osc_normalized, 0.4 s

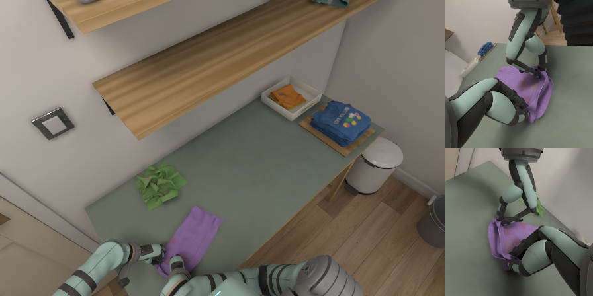R 393 -9 804, 3 2 -100, 91 -42 2, 0, tips 13 25 104, 19 37 104, 3 37 105. L 465 26 803, -10 1 -99, 11 99 0, 0, tips 13 -28 104, 18 -40 104, 3 -39 104. Base. Camera 103 -44 1720, 52 -34 -78, -62 -78 -7

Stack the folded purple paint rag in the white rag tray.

[0.013, -0.019, 0.139, 0.000, 0.000, 0.000, 1.00, -0.004, 0.008, 0.001, 0.000, 0.000, 0.000, 0.000, 0.000, 0.000, 0.000, -0.020, 0.141, 0.000, 0.000, 0.000, 1.00, 0.000, 0.000, 0.000, 0.000, 0.000, 0.000, 0.000, 0.000, 0.000, 0.000, 0.000, 0.000]
